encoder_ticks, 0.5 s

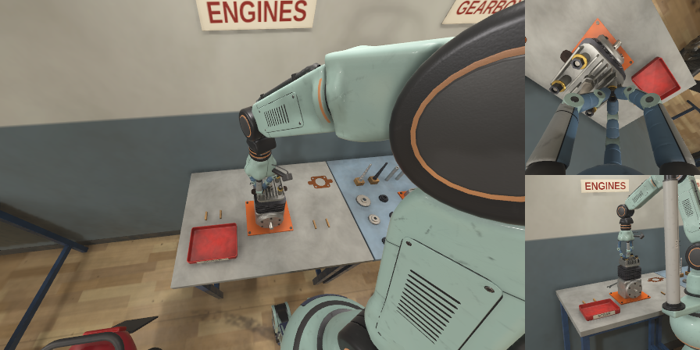R joints -22 10 110 -3 54 -82, 393 156 268, 0 -1 -100, -27 96 -1, 6, tips 0 -11 147, 11 6 146, -9 5 146. Torso joints 296. Base. Head -8 50. Camera 47 199 744, 64 -9 -77, -14 -99 0
1798,2161,3303,2009,2663,1120,6,0,-11,147,11,6,146,-9,5,146,296,0,0,2048,1957,2616

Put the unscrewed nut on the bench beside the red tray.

1797,2147,3288,2011,2692,1122,0,0,4,139,-7,-5,134,8,-4,135,296,0,0,2048,1957,2616
